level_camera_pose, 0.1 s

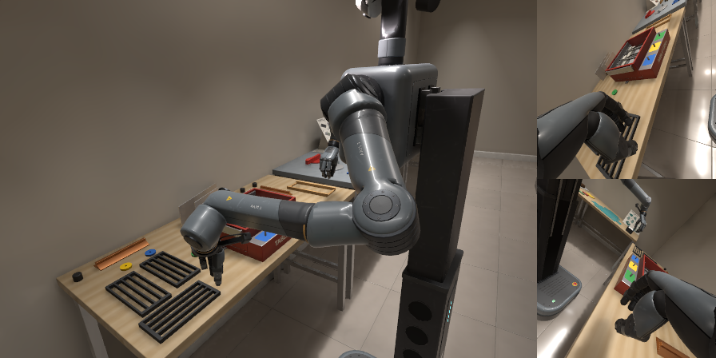R 270 482 1375, -6 100 -8, -64 -10 -77, 25, tips 17 26 124, 25 68 124, 6 68 124, -13 41 67. L -162 487 649, 0 100 0, 24 0 -97, 25, tips 16 -26 123, 25 -68 125, 6 -68 124, -13 -40 67. Base. Camera 656, -2 33 94, 100 6 0
R567621594494600492436490423025t500500500i500500500m500500500r500500500 L460622412500600500524500403025t500500500i500500500m500500500r500500500 B500500500

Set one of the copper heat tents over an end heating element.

R567621594494600492436490423024t500499500 Li500500499 B522501562
